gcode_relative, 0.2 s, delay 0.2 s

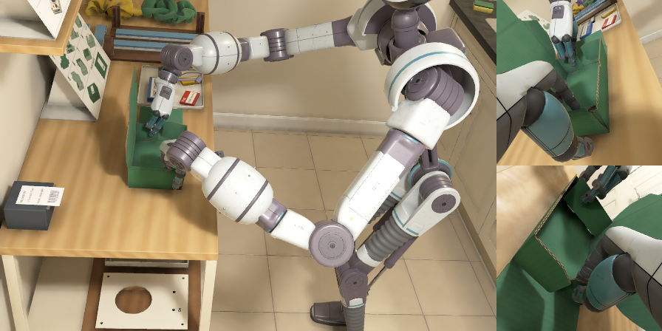R 797 -121 47, 36 1 -93, 10 99 4, 0, tips 19 50 152, 25 66 155, 9 56 79. L 724 128 63, 6 -15 -99, -36 92 -16, 32, tips 21 -23 153, 22 -96 155, 8 -54 92. Base. Camera 722 1582 1246, -12 -78 -61, -99 7 11

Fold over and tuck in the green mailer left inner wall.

T2 G91 G1 X4.5 Y-3.6 Z-0.4 A1.8 B0.1 C-6.1 S29.5
T2 M100 (index) -0.6 1.5 0.1
